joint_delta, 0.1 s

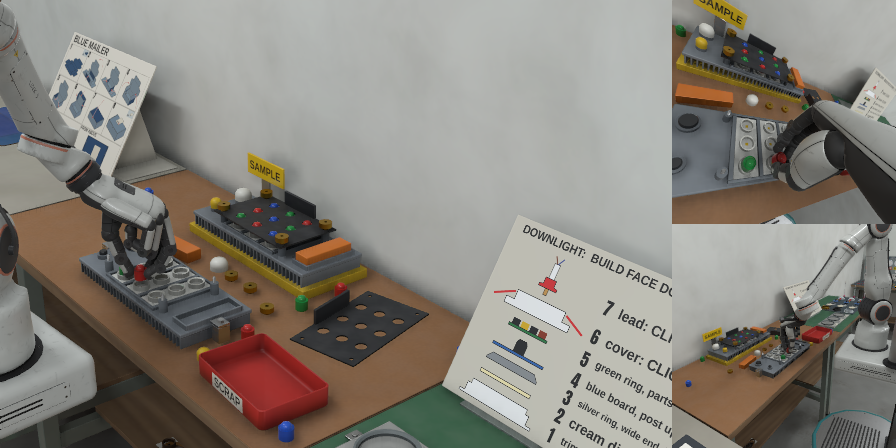R joints -40 2 141 -72 50 110, 432 150 76, 0 0 -100, 81 -59 0, 15, tips 22 47 177, 34 83 178, 9 83 178, -14 61 79, -31 59 72. Torso joints 502. Base. Camera -459 -1275 909, 64 65 -41, 72 -69 1

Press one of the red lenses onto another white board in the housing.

R499504501497498507485t500509498i499496499m499494497r500500500l501500500 B500500500
